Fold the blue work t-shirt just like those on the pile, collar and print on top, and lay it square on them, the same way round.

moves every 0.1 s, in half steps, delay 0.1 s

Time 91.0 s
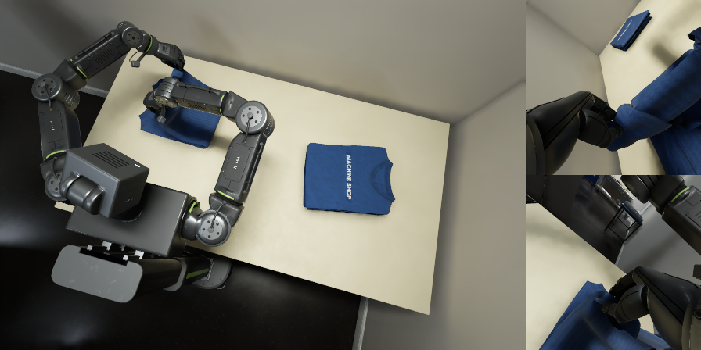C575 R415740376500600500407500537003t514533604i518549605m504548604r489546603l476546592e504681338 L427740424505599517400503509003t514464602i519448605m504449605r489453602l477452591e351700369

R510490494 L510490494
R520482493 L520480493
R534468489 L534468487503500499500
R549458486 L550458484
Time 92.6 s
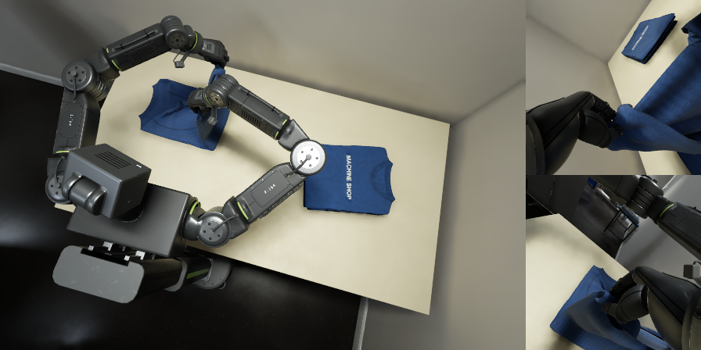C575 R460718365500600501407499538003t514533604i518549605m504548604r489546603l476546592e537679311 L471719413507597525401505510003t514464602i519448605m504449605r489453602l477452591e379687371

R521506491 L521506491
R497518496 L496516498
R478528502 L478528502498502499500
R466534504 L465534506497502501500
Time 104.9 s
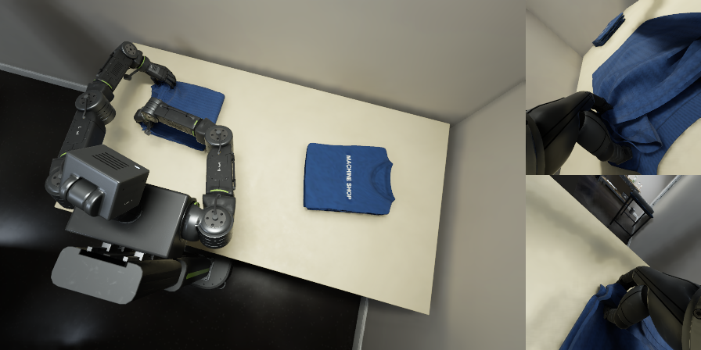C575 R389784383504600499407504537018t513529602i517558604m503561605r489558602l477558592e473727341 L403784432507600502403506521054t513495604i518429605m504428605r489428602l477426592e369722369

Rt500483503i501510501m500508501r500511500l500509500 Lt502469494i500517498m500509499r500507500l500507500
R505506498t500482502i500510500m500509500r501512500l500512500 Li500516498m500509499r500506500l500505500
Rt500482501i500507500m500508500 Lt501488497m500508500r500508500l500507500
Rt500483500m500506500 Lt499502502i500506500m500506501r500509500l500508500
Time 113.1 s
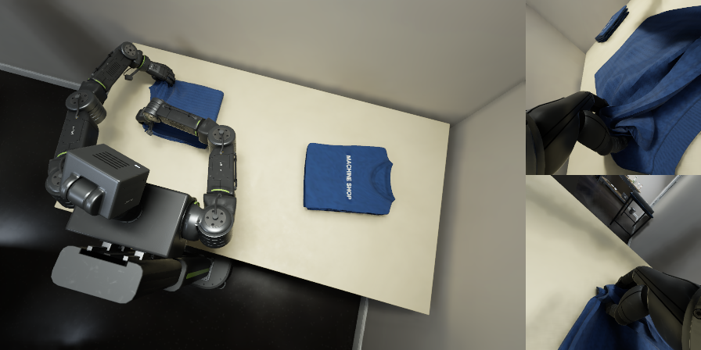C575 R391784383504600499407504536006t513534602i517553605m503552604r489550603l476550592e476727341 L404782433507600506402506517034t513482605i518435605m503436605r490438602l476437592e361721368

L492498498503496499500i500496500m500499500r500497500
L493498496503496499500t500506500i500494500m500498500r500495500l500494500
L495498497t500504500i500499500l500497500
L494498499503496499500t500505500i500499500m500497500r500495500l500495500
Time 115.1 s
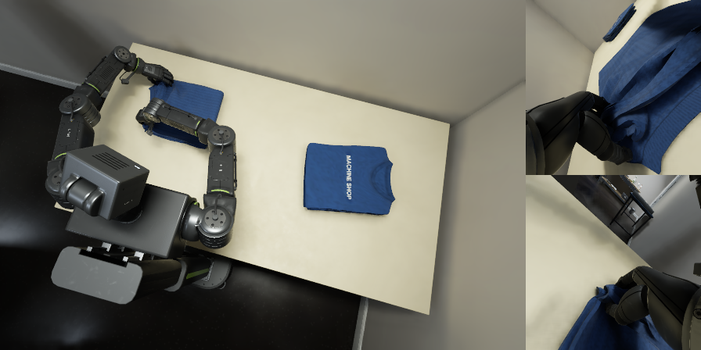C575 R391784383504600499407504536006t513534602i517553605m503552604r489550603l476550592e476727341 L400784434514599509401513511058t512496605i518426605m503426605r490425602l477424591e357723366

hold
hold
L505506496t500497500i500502500m500502500r500502500l500502501
L506506497499500497500t501488500i500507500m500503500r500506500l500506501
L509506496498500495500t502475497i499513499m500507499r500506500
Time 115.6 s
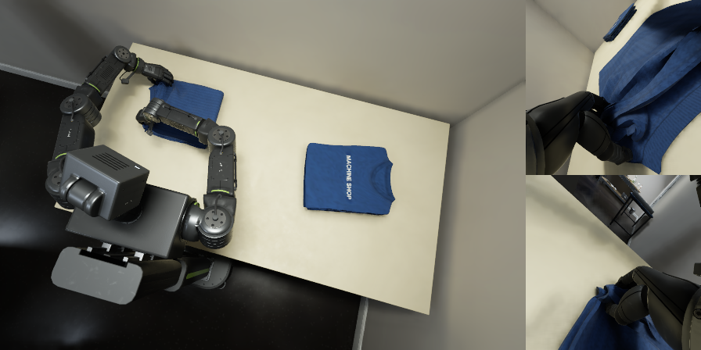C575 R391784383504600499407504537006t513534602i517553605m503552604r489550603l476550592e475727341 L401784434514599509401513511057t512496604i518426605m503426605r490426602l477424591e357723366

L509504496t503464493i499519498m500510499r500506500l500506500
L509504496498500495500t503469491i499519497m500512498r500507500l500507500
L506502497t501483494m500510499r500508500
L506502497500500496500t500499500i500507499m500504500r500505500l500504500
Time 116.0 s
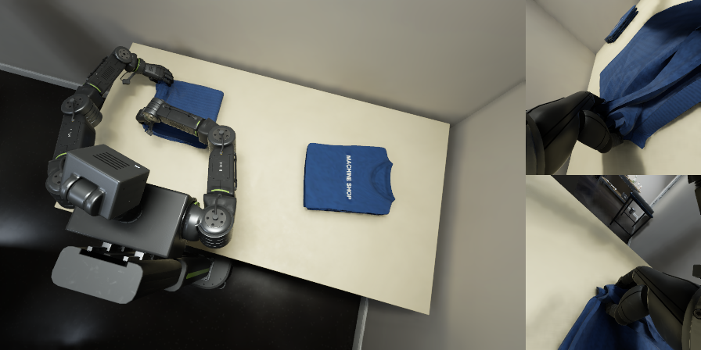C575 R391784383504600499407504536006t513534602i517553605m503552604r489550603l476550592e476727341 L402784434516598508402515511016t514466600i517440604m503436604r490433602l477432592e357724366

L506502497499500497500t499512504i501500501m500500501r500501500l500501500
L508504498498500495500t499520505i501495501m500498501r500498500l500499500
L509504496i501496501m500500501r500501500l500501500
L509504496498500495500t500512502r500501500
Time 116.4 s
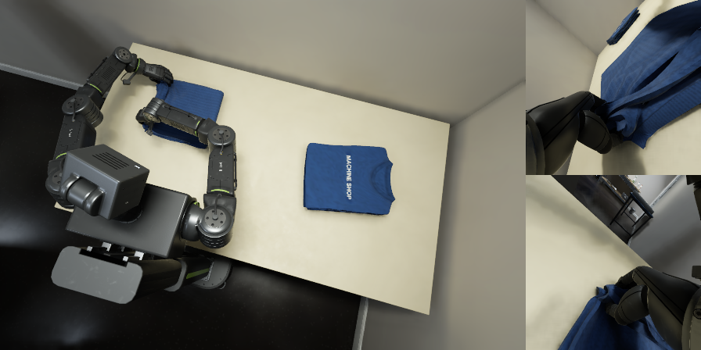C575 R391784383504600499407504536006t513534602i517553605m503552604r489550603l476550592e476727341 L403784434519598507402518511022t513474603i518441605m503438605r490437602l477436592e358725366

L506502497498500495500t500503501i500501501m500502501r500503500l500502500
L506504497498500495500t500495500i500502500m500501500r500505500l500505500
L506504497498500492500t501482496i499508499m500504499r500505500
L509506496498500492500t503471489i499514496m500508497r500504500l500505500
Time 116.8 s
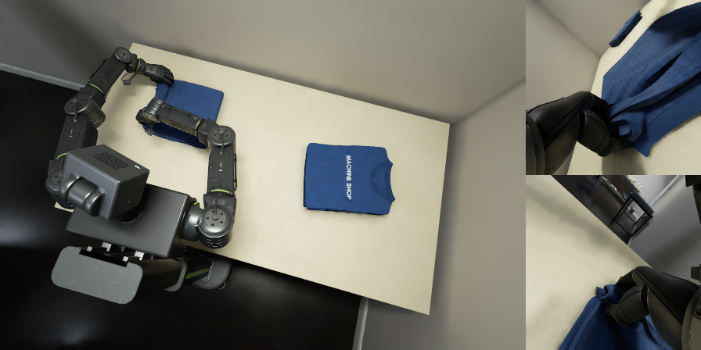C575 R391784383504600499407504536006t513534602i517553605m503552604r489550603l476550592e476727341 L404784433522597506403521510028t513480604i518441605m503439606r490440602l476438592e359725367

L509504496496500491500t503472488i499515495m500509497r500504500l500504500
L507502495498500492500i500514495m500508498r500504500l500504500
L509502496t503482492
Li500514495m500507498r500503500l501502500
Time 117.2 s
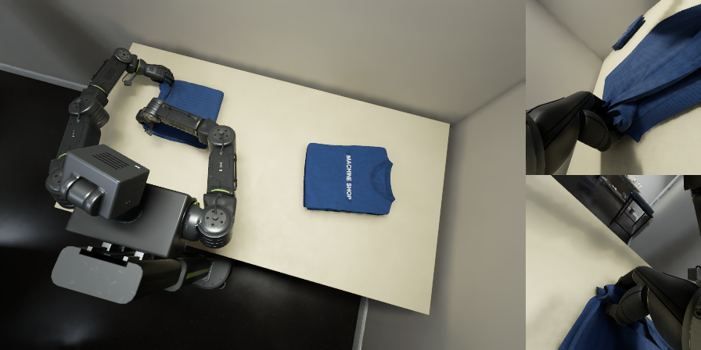C575 R391784383504600499407504537006t513534602i517553605m503552604r489550603l476550592e476727341 L405784433527596505404526510008t513465600i517445604m503444604r490444602l476444592e362726367

L508502498t503481491i499515495m500507498r500504500l501502500
Lm501508498l500502500
Lt503481490i500516495l500502500
Lt503480490r500503499
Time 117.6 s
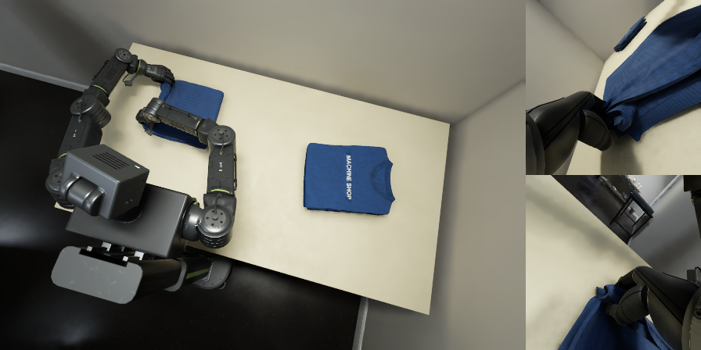C575 R391784383504600499407504537006t513534602i517553605m503552604r489550603l476550592e476727341 L406784433528596505404528510007t513464601i517445604m503445604r489447603l477447592e363726367

Li500517495m500508497r500503499l500501500
Lr500504499l500501500
Lt503479489i498517494m500509497l500501500
Lt503478489l500502500
hold
Li500517494
Lm500509497r501503500
Li500518493
Lt503477488
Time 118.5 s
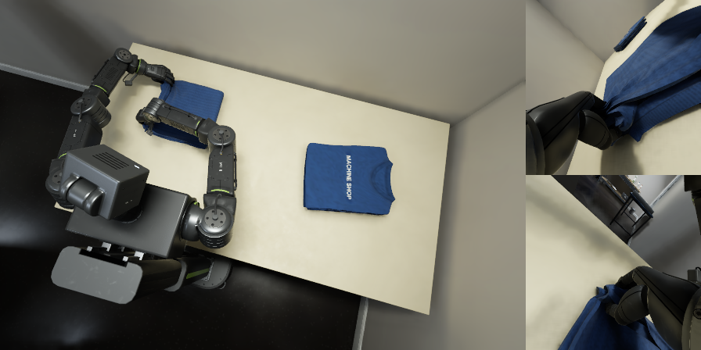C575 R391784383504600499407504537006t513534602i517553605m503552604r489550603l476550592e476727341 L406784433528596505404528510006t514465602i519446605m504446605r490449603l477450592e364726367

Lr500504499l500501500
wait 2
R504496497 L503496495
R504488497 L503486495
R506474497 L506472494501500503500m500509496
R507458495501500503500i500483494 L508458493i498518493
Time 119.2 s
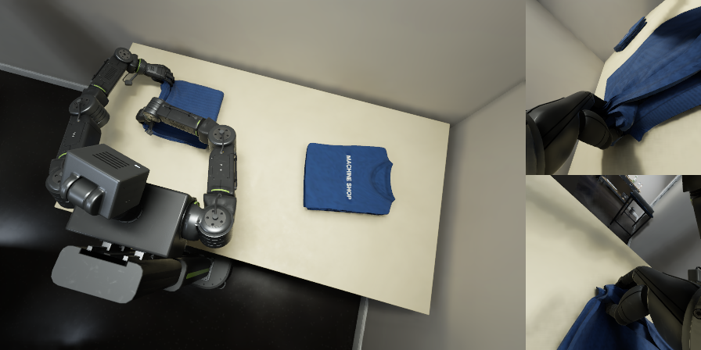C575 R391783383504600498407505537006t513534602i517553605m503552604r489550603l476550592e476727341 L406783433528596504404527510006t514465602i519446605m504446605r489450603l477451592e362726367

R511444492m501492497 L512444491504500502500m500510496
R516434491i499483494l500499500 L517436489504500502500e459470496
R523430487501500503500t503525487 L523430487504500502500
R527428488m500492497r500497500 L528428486504500502500i498519493
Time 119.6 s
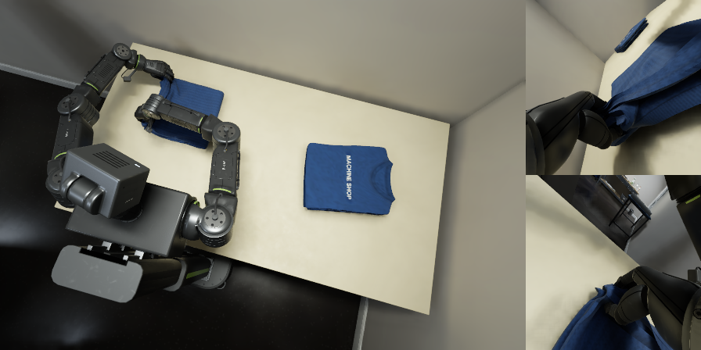C575 R393775382503600499407503537006t513534602i518553605m504551605r489549602l476549592e479724342 L408775433526596506404526510005t514465602i519446605m504447605r489451603l477451592e355723366

R533432486500500504500 L532430483504500502500
R535436485m500491497 L535434482504500502500
R535442485501500503500i499482493 L535442482504498502500l500501500
R534450484501498503500t504526486l500499500 L533448486t503476487
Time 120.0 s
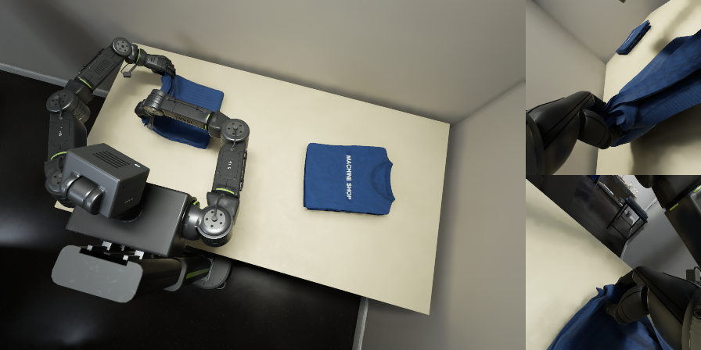C575 R398764381501600500407501537005t513534603i517553605m503551605r489548603l476549592e487719343 L413764431525597508404524511005t513465602i517446606m504447605r489451603l477451592e350718366

R530460487 L527460488
R524472490r501498499 L522470489502500501500
R515482492 L515482492
Rm501491496
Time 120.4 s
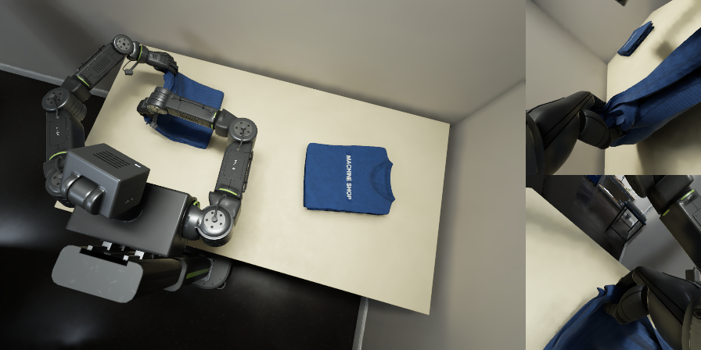C575 R403758379500600500407500536005t513534603i516553605m503551605r489548603l476548592e493716342 L417758429524597509403523510005t513465602i517446606m504447605r489451603l477452592e348715366

hold
L502496496
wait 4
R499494497 L502494496e505492503
R499484497e500486500 L502486496e505482503
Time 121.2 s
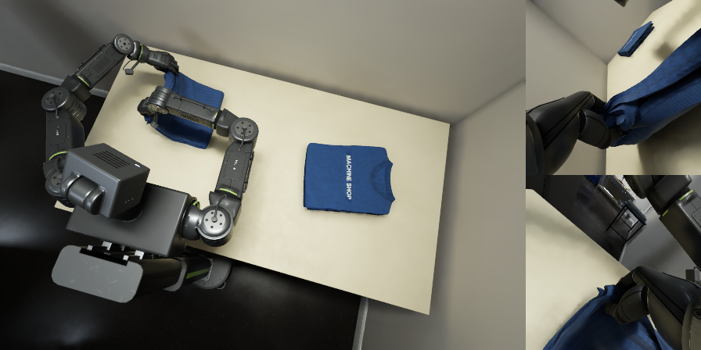C575 R403757379500600500407500536005t513534603i516553605m503551605r490548603l476548592e493716342 L417757429524597509403523511005t513465602i517446606m504447605r489451603l477452592e348715366

R502470496e500470500 L502470496e505468503
R502454496e500456500 L500454496e505456503
R502440496e500444500 L500438496e505444503
R502428496e499436502 L501426498e505436503
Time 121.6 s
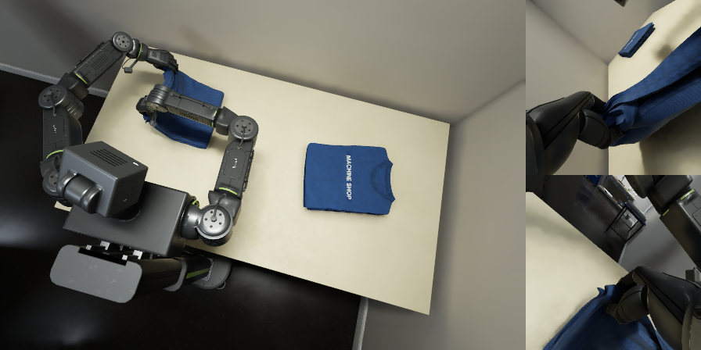C575 R403754379500600500407500536005t513534603i516553605m503551605r490548603l476548592e493712342 L418754429524597509403523511005t513465602i517446606m504447605r489451603l477452592e348710366

R500430496e499438502 L501428498r500503499e505438503
R501438498e500444500 L501438498e505444503
R501446498e500448500 L502446496e506450501
R501444498e500446500 L502444496e506448501
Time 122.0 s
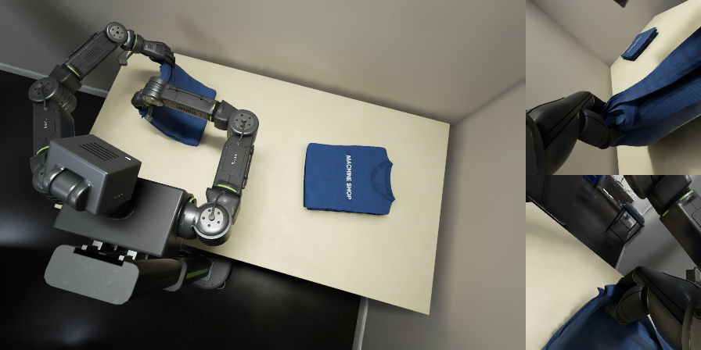C575 R403743379500600500407500536005t513534603i516553605m503551605r490548603l476548592e493702342 L417743429524597509403523511005t513465602i517446606m504448605r489452603l477452592e348700366

R502442496e500446500 L502442496e506446501
R502442496e500446500 L502442496e506444501
R502442496e500446500 L500442496e506444501
R502440496e500444500 L502440496e506444501
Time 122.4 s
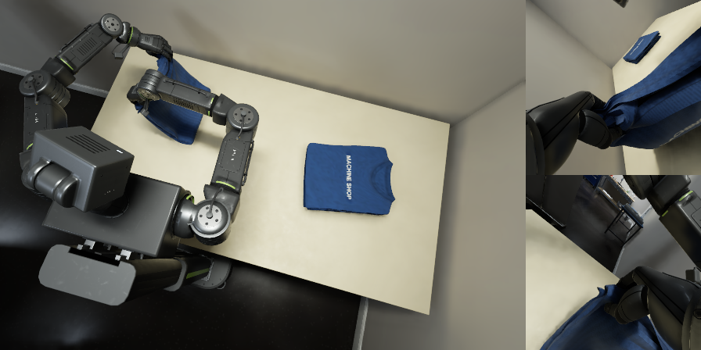C575 R403734379500600500407500536005t513534603i516553605m503551605r490548603l476548592e493693342 L418734429524597509403523511005t513465602i517446606m504448605r489452603l477452592e348692366

R502442496e500444500 L501440498e508444502
R500444496e500444500 L502442496e508444502
R502450496e498446499 L502450496e508446502
R502462496e498458499 L502462496e508458502
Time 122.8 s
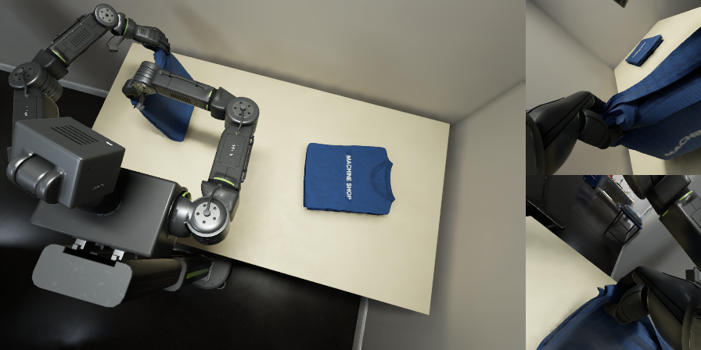C575 R403725379500600500407500536005t513534603i516553605m503551605r490548603l476548592e493684342 L417725429524597509403523511005t513465602i517446606m504448605r489452603l477452592e348683366

Re498476499
hold
hold
hold
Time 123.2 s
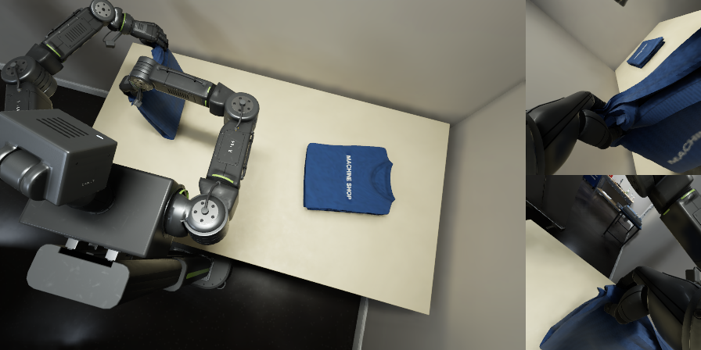C575 R403721379500600500407500536005t513534603i516553605m503551605r490548603l476548592e493679342 L418721429524597509403523511005t513465602i517446606m504448605r489452603l477452592e348677366

hold
R500496496
hold
hold
R502494496 L500494496
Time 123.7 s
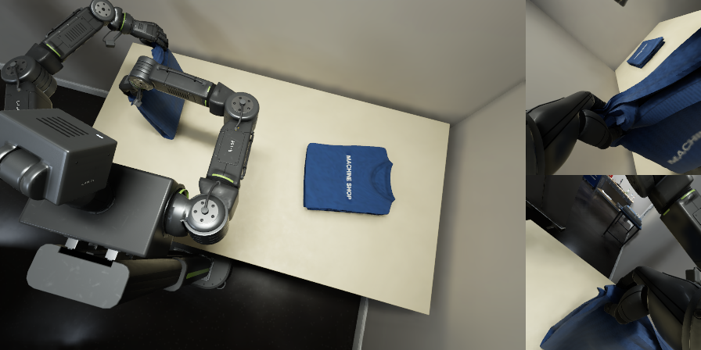C575 R403721379500600500407500536005t513534603i516553605m503551605r490548603l476548592e493679342 L418721429524597509403523511005t513465602i517446606m504448605r489452603l477452592e348677366

R502490496 L500488496
R501482494 L498482495
R499476493 L497476494500498500500
R499470490500498500500 L495470493
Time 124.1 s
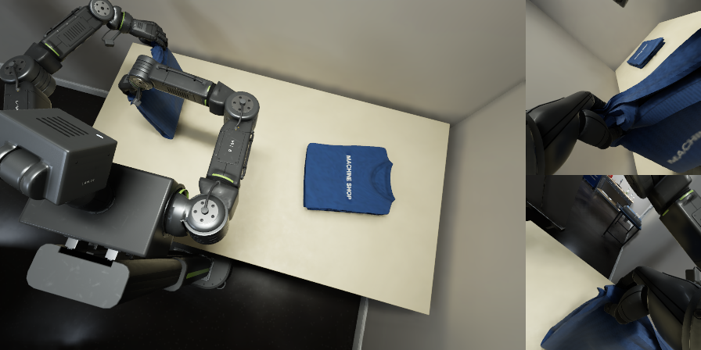C575 R403719379500600500407500536005t513534603i516553605m503551605r490548603l476548592e493678342 L417719429524597509403523511005t513465602i517446606m504448605r489452603l477452592e347677366

R500466488500496500500 L492466489500496500500
R499462486502494501500 L491460488500494500500
R496458482502494501500 L485458485
R494456478500492500500 L481454481497492501500
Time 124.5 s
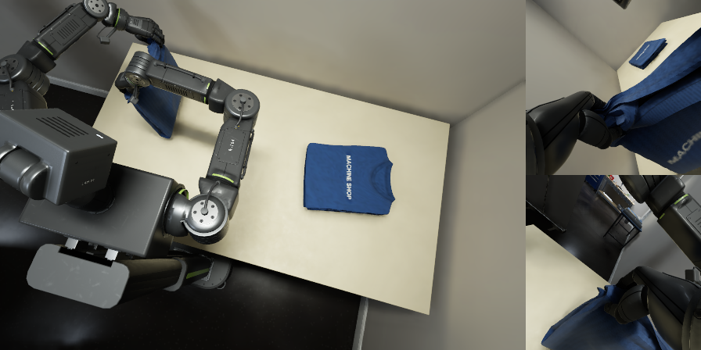C575 R402713377500600500406500533005t513534603i516553605m503551605r490548603l476548592e494675343 L415713428524597510403523508005t513465602i517446606m504448605r489452603l477452592e343674365

R494454474500490500500 L477454479497490501500
R493452471500488500500 L472452476497488501500
R493452467500486500500 L467450473500488500500
R491452463500486500500 L463450468500486500500
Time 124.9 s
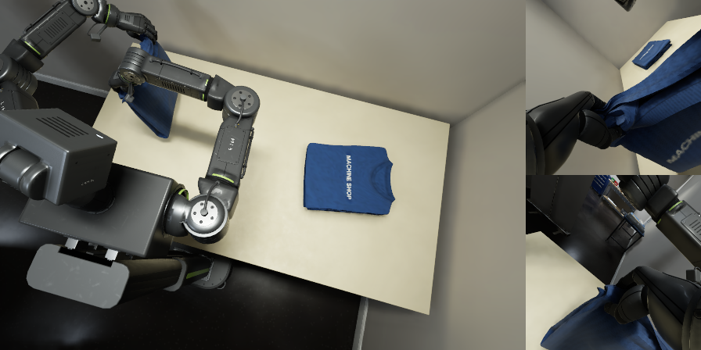C575 R401706373500600500404500528005t513534603i516553605m503551605r490548603l476548592e493672343 L411706425523597510403522502005t513465602i517446606m504448605r489452603l477452592e337671362

R490452460500484500500 L460452465497484501500e448472470
R487454457500482500500 L455454462497484501500
R486456454499480502500e491474504 L450456457497482501500
R486458454500478500500e489480503 L447458455497480501500
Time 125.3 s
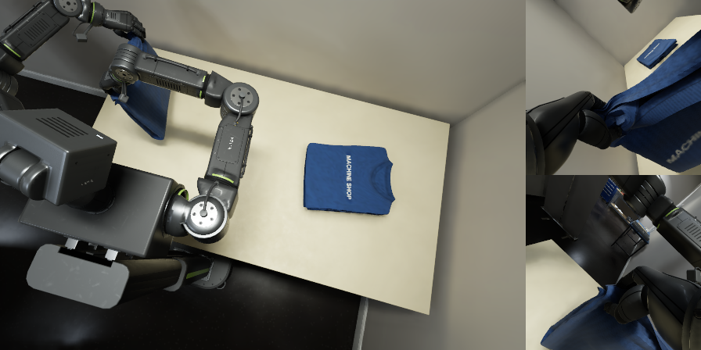C575 R399700368500600501402500520005t513534603i516553605m503551605r490548603l476548592e493670344 L405700420521597512403522494005t513465602i517446606m504448605r489452603l477452592e330667358

R486462451500478500500e486480504 L444462452497480501500
R484466450500476500500 L443464451497478501500
R485470448498476499500 L440470447497478501500
R484472450498476499500e482482504 L440472447496478503500
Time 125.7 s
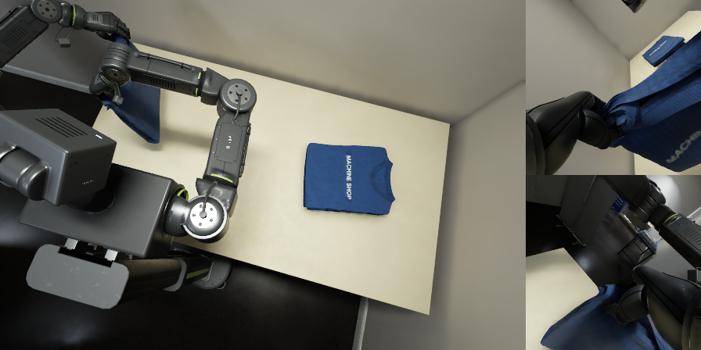C575 R396694361500600501400500508005t514534603i516553605m503551605r490547603l476548592e491666344 L396694413519597513404521483005t512465602i517446606m504448605r489452603l477452592e320664349

R484476450499476502500r500498500e486472504 L440476447496478503500
R484480450499476502500e487470502 L440478447495478502500e467492460
R485482453500476500500i501481493e486470501 L443482446497478501500e456496430
R485486456500478500500e486468501 L445486447497478501500e459498430
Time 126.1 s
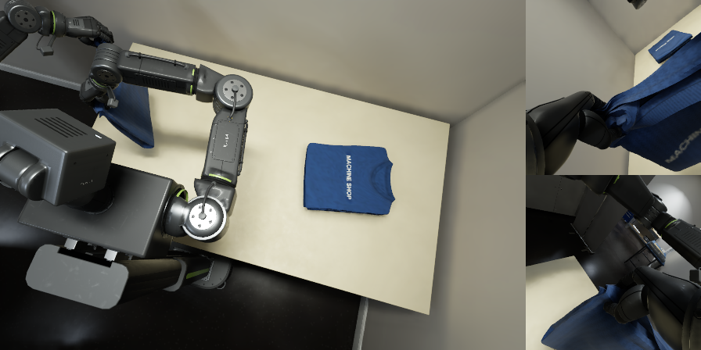C575 R393690352500600500400500492005t515535603i516553605m503550605r490547603l476548592e488661345 L385690404516598513407520470005t512465602i517447606m504448605r489452603l477452592e309662336

R484488457500478500500e486464501 L446488448497480501500e463496430
R485492460500480500500t502526486l501499500e487466500 L449490452497480501500
R488494464500482500500e487472500 L454492455497482501500
R490496467500484500500e487478500 L460494460497484501500
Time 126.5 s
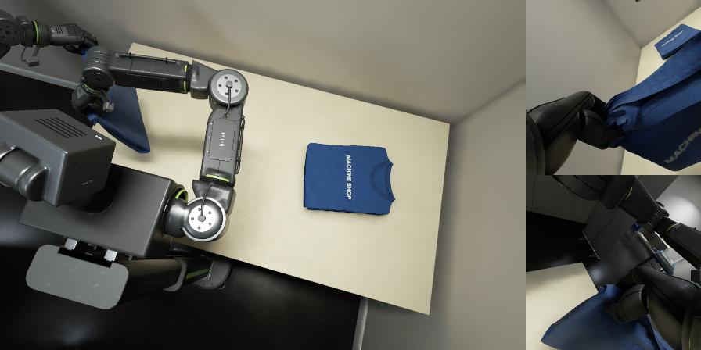C575 R391689347500600500402500482004t515535603i516553606m503550605r490546603l477547592e487657345 L377689397515598514410519460005t511465602i517447606m504447605r489452603l477452592e305662327

R490496472500486500500e487480500 L465496465497486501500
R493496476500488500500e489480499 L471498470497490501500
R494498481500490500500e489482499 L477498476499492502500
R496498486e494488499 L484498482499494502500
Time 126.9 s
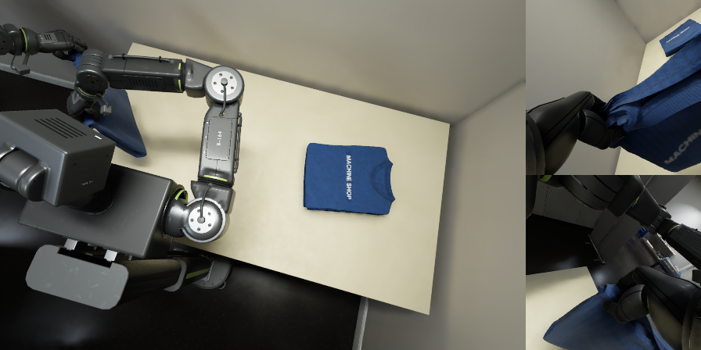C575 R389688343500600500403500475004t515535603i516553606m503550605r490546603l477547592e485653345 L371688392514598514413519454005t511465602i517447606m504447605r489452603l477452592e302661318

Re494490499 Li500519493
R501498494
hold
Lt505475487m500510496
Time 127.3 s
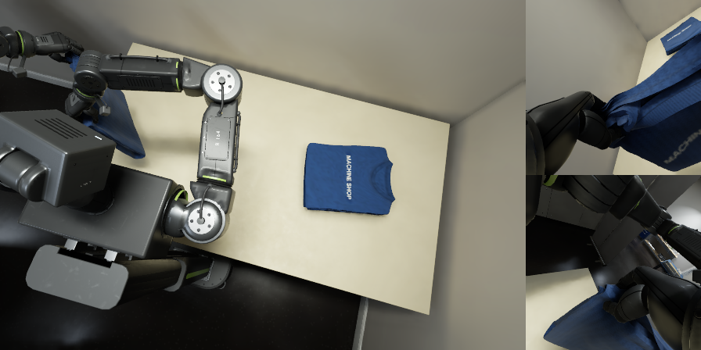C575 R388688342500600500404500473004t516535603i516553606m503550605r490546603l477547592e484651344 L370688391513598514414518452005t511465602i517447606m504448605r489452603l477452592e301661316

Li500519492
Ll500501500
hold
Lt505474486
Li499519492
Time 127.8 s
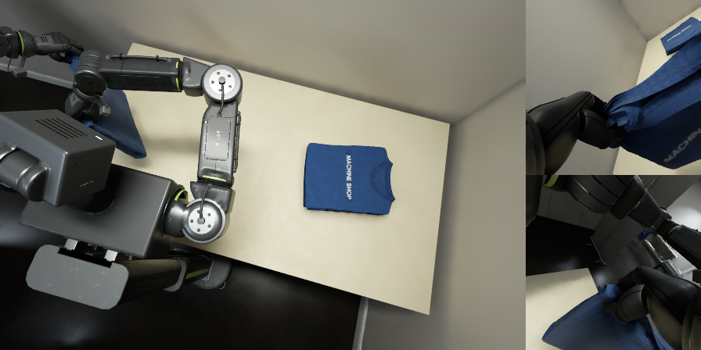C575 R388688342500600500404500473004t516535603i516553606m503550605r490546603l477547592e484651344 L370688391513598514414518452005t511465603i517447606m503448605r489452603l476453592e301661316

hold
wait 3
B500499499
B501494497
B502486493
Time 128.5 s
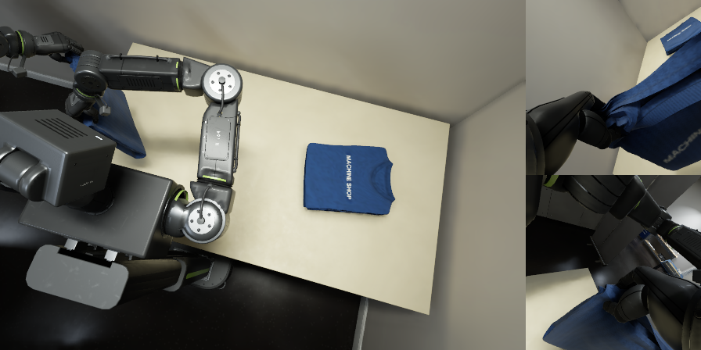C575 R389688342500600500404500473004t516535603i516553606m503550605r490546603l477547592e484651344 L370688391513598514414518452005t511465602i515447606m503448605r489452603l476453592e301661316

B503477489
B503469484
B504462481
B504455478
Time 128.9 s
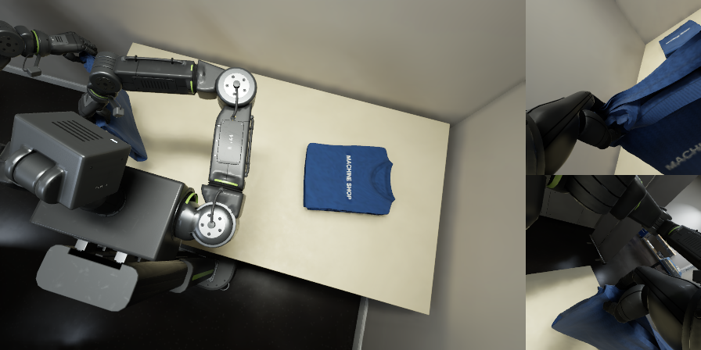C575 R399688342500600500403500476004t515535603i516553606m503550605r490546603l477547592e496651341 L382689391513598514413518455005t511465602i515447606m503448605r489452603l476453592e312661319

B505449475
B505444471
B506439469
B506435467
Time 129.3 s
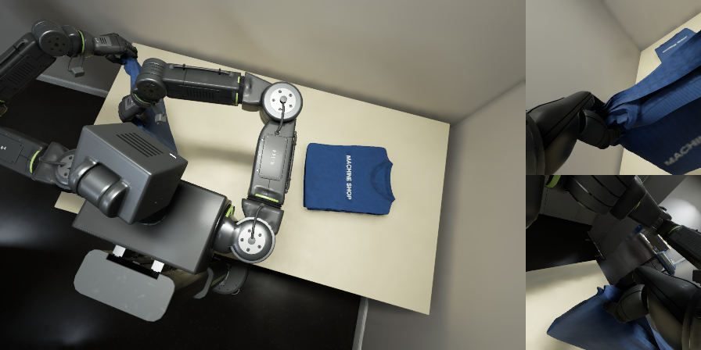C575 R426688339500600500401500483004t515535603i516553606m503550605r490546603l477547592e522651331 L413688390514598513410518461005t511465602i515447606m503448605r489452603l476453592e337661323

B506431466
B506429465
L501496494 B506428464
B506428464
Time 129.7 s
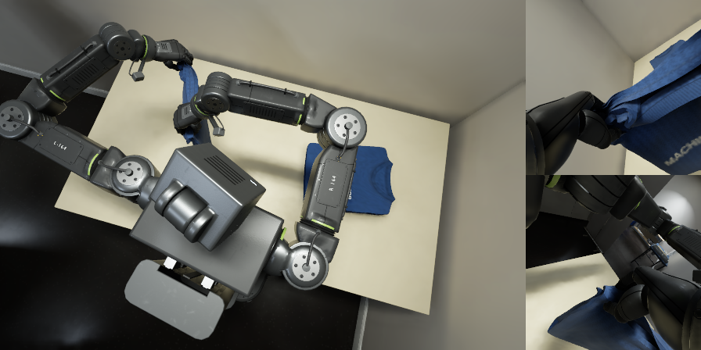C575 R463688333500600500400500493004t515535603i516553606m503550605r490547603l477547592e557651315 L454688385515598511406518471005t511465603i515447606m503448605r489452603l476453592e371661325

B506429464
B506431465
B506433466
B506436468
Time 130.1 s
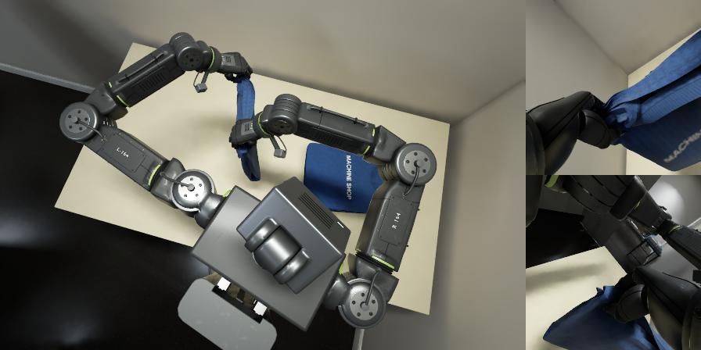C575 R500688322500600500400500504005t515535603i516553606m503550605r489547603l477547592e591651295 L497688374516598510404518481005t512465603i515447606m503448605r489452603l476453592e408661324

B506440471
B505446473
B504452476
B504459479
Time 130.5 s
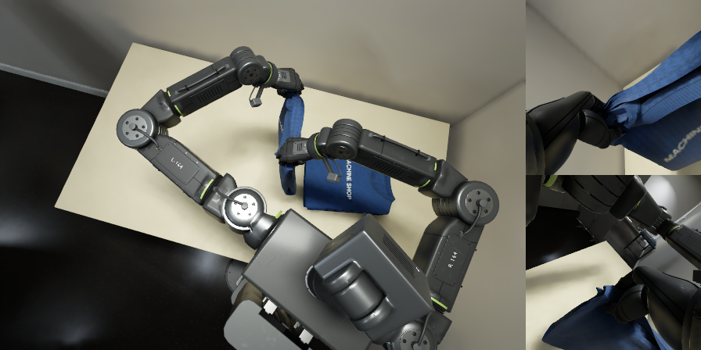C575 R531688310500600500401500513005t514535603i516553606m503550605r489547603l477547592e619651275 L532688362517598508402518490005t512465603i515447606m503448605r489452603l476453592e439661320

B504465483
B503473486
B502481490
Rr500498499 B501489494
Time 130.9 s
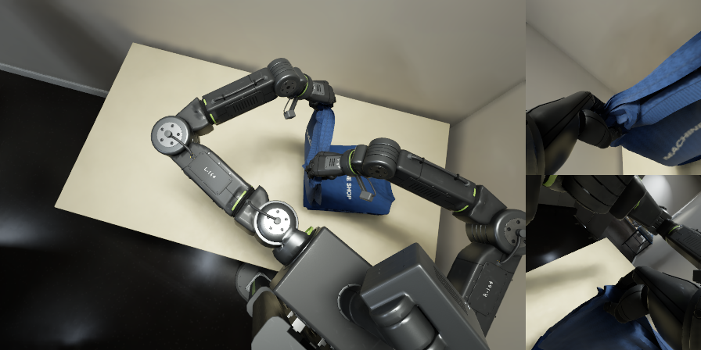C575 R548688301500600501402500518005t514535603i516553606m503550605r489547603l477547592e634651262 L553688353517598507402518495005t513465603i515447606m503448605r489452603l476453592e457661317

hold
hold
hold
hold
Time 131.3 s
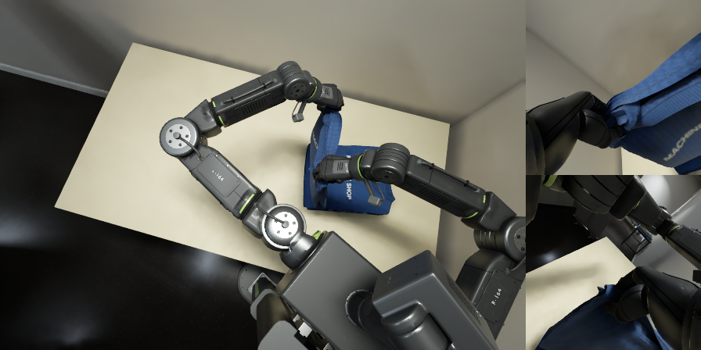C575 R551688300500600500402500519005t514535603i516553606m503550605r489546603l477547592e637651259 L556688352518598507402518496005t513465603i515447606m503448605r489452603l476453592e460661316

hold
hold
hold
hold
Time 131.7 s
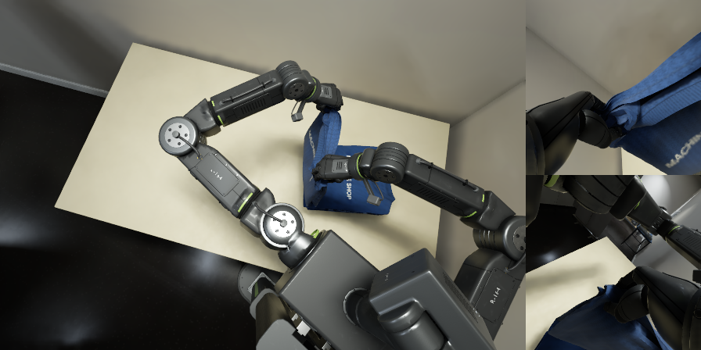C575 R551688300500600500402500519005t514535603i516553606m503550605r489546603l477547592e637651259 L556688352518598507402518496005t513465603i515447606m503448605r489452603l476453592e461661316

hold
hold
hold
hold
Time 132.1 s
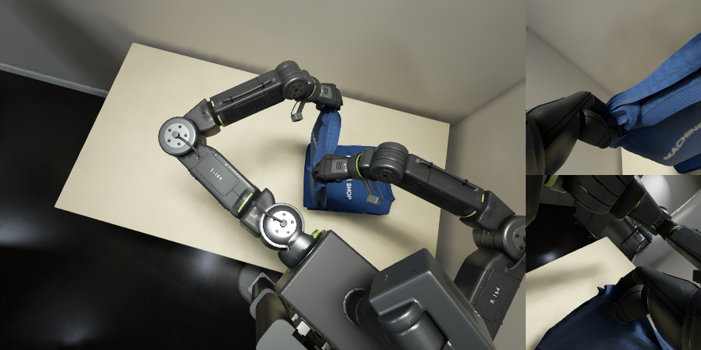C575 R551688300500600500402500519005t514535603i516553606m503550605r489546603l477547592e637651259 L556688352518598507402518496005t513465603i515447606m503448605r489452603l476453592e460661316

hold
hold
hold
hold
